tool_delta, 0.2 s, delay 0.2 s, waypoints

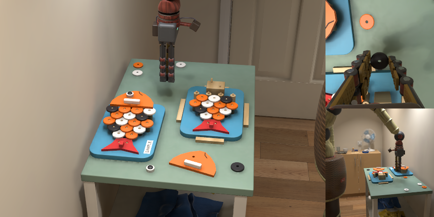R 5 794 1426, -2 100 0, 15 0 99, 34. Base. Camera 1669, -1 55 84, 100 2 0

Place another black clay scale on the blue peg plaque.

R421464493500499500495 B501500500
